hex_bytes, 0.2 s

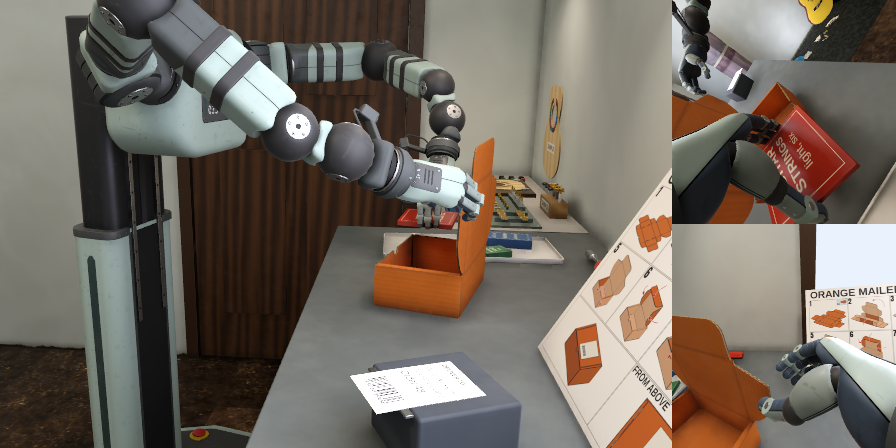R 159 188 876, 31 57 76, 94 -8 -33, 36, tips 12 15 104, 17 64 105, 3 64 105, -11 64 102. L 177 285 1179, 0 100 0, 30 0 95, 81, tips 13 14 101, 18 -94 101, 4 -95 102, -10 -94 101. Base. Camera 390, 0 25 97, 100 -1 0

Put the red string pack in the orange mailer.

7FE7FF7FD8008008008E580080080080080080080080080080080080076B5C78318077F286C000800800800800800800800800800800800800800800800
